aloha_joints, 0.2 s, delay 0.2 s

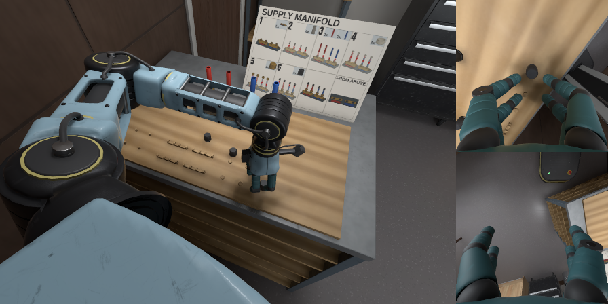R joints 150 54 -130 92 -58 101 119, 447 -321 360, 0 0 -100, 0 100 0, 112, tips 19 -66 131, 19 66 131, -19 66 131, -19 -66 131. L joints 69 61 -83 126 -105 87 -65, 372 196 60, 0 0 -100, -66 -75 0, 32, tips 18 24 131, 19 -24 131, -19 -24 131, -19 24 131. Torso joints 731. Base. Head 44 53. Camera 107 51 563, 43 42 -80, 69 -72 0
[1.203, 1.058, -1.452, 2.206, -1.837, 1.515, -1.141, 0.29, 0.018, 0.024, 0.131, 0.019, -0.024, 0.131, -0.019, -0.024, 0.131, -0.019, 0.024, 0.131, 2.625, 0.934, -2.276, 1.604, -1.008, 1.768, 2.082, 1.00, 0.019, -0.066, 0.131, 0.019, 0.066, 0.131, -0.019, 0.066, 0.131, -0.019, -0.066, 0.131, 0.731, 0.000, 0.000, 0.000, 0.763, 0.922]

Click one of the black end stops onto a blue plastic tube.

[1.191, 1.056, -1.460, 2.199, -1.851, 1.501, -1.143, 0.29, 0.018, 0.024, 0.131, 0.019, -0.025, 0.131, -0.019, -0.025, 0.131, -0.019, 0.025, 0.131, 2.625, 0.934, -2.275, 1.604, -1.008, 1.768, 2.082, 1.00, 0.019, -0.066, 0.131, 0.019, 0.066, 0.131, -0.019, 0.066, 0.131, -0.019, -0.066, 0.131, 0.731, 0.000, 0.000, 0.000, 0.763, 0.922]
